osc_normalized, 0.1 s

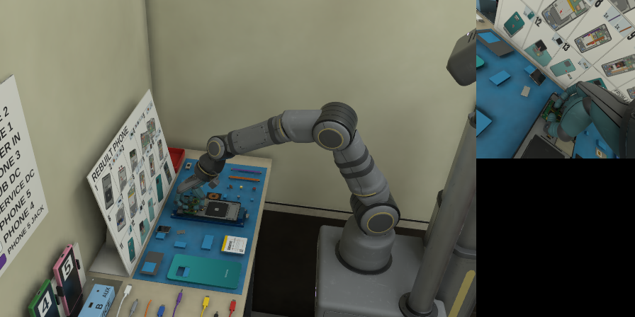R 535 -32 29, -14 13 -98, 99 -4 -14, 5, tips 15 26 91, 16 51 89, 5 36 62. Base. Camera 265 979 928, 12 -81 -57, -99 -16 3

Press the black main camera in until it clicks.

[-0.003, -0.003, -0.004, 0.000, 0.000, 0.000, 0.85, 0.000, 0.000, 0.000, 0.000, 0.000, 0.000, 0.000, 0.000, 0.000, 0.000, 0.000, 0.000]
